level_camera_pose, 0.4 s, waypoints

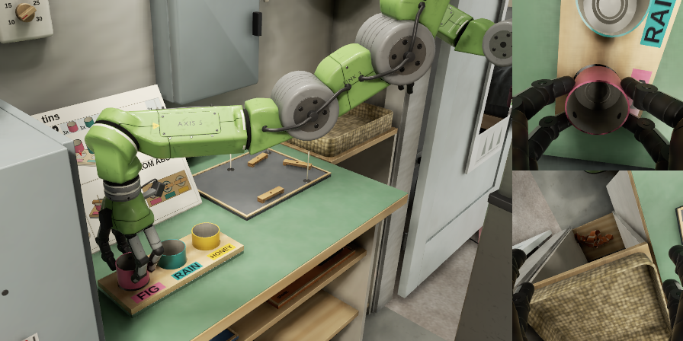R 349 415 1326, 0 100 0, -91 0 -41, 126, tips 18 -74 147, 18 74 147, -18 74 147, -18 -74 147. L -216 566 749, 0 100 2, 81 1 -59, 40, tips 19 28 146, 18 -28 146, -18 -28 146, -18 28 146. Base. Camera 624, 1 45 90, 100 -1 0
R587604581500600500409500459126t500500500i500500500m500500500r500500500 L446642437500600502581501441040t500500500i500500500m500500500r500500500 B500500500

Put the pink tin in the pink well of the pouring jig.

L445645437500600501581501441025t500496500i500506499m500507499r500494499
